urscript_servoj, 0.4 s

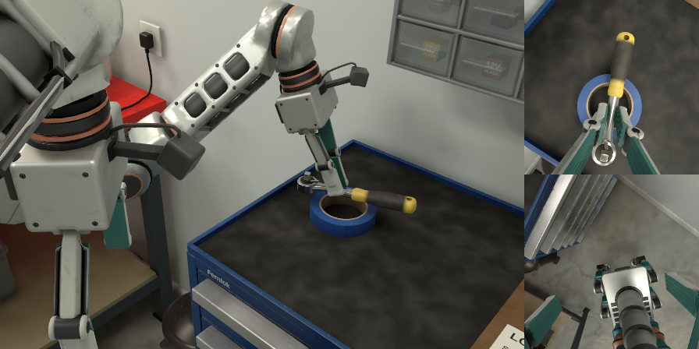R joints 122 5 -92 91 -94 111 -131, 417 41 220, 0 0 -100, 0 -100 0, 144. L joints 57 25 -2 75 152 148 96, 701 445 70, 34 -15 -93, -40 -91 0, 14. Torso joints 311. Camera 544 -337 603, 4 83 -55, 100 -4 0
servoj([2.1346, 0.0944, -1.5978, 1.5840, -1.6465, 1.9387, -2.2845]) # right
rq_move(0) # right
servoj([0.9995, 0.4360, -0.0291, 1.3012, 2.6503, 2.5757, 1.6729]) # left
rq_move(230) # left
set_torso([0.311])

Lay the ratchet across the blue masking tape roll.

servoj([2.1345, 0.0949, -1.5976, 1.5849, -1.6465, 1.9386, -2.2840]) # right
servoj([0.9842, 0.4154, -0.0025, 1.2911, 2.6404, 2.5449, 1.6715]) # left
rq_move(255) # left
